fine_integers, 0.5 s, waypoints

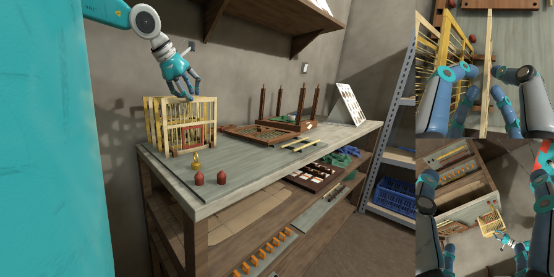R 368 -203 295, -15 62 -77, -39 68 62, 126, tips 0 -73 123, 72 0 123, 0 72 123, -72 0 123. L 398 555 206, 61 12 -78, 62 -69 38, 25, tips 0 19 123, 20 0 123, 0 -19 123, -19 0 123. Base. Head 55 16. Camera 131 77 215, 55 79 -28, 82 -57 0
36779,-20293,29527,6760,-28719,-10643,12610,0,-7259,12321,7238,0,12328,0,7241,12326,-7239,0,12327,39831,55481,20562,25767,11638,9609,2524,0,1937,12307,1961,0,12271,0,-1927,12282,-1940,0,12273,0,0,0,9602,2808

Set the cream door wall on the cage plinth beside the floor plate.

36749,-20287,29539,6795,-28774,-10567,12610,0,-7253,12323,7235,0,12329,0,7235,12329,-7235,0,12329,39838,55429,19127,25766,11634,9488,2577,0,1961,12316,1955,0,12273,0,-1961,12295,-1974,0,12285,-41,0,0,9600,2807
